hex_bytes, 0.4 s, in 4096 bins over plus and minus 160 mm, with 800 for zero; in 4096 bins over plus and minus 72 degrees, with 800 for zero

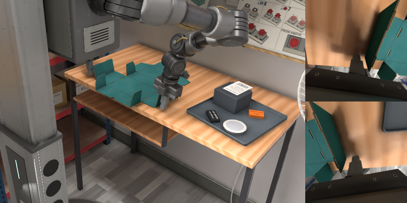R 81 758 1247, -12 99 10, 76 16 -63, 0. L -260 758 1530, 12 99 -10, 76 -16 -63, 0. Base. Camera 1584, 2 51 86, 100 -5 0

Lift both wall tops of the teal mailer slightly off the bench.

8F76F08B37E97F7801FFF8FB90F8BC8117F9800FFF800800800
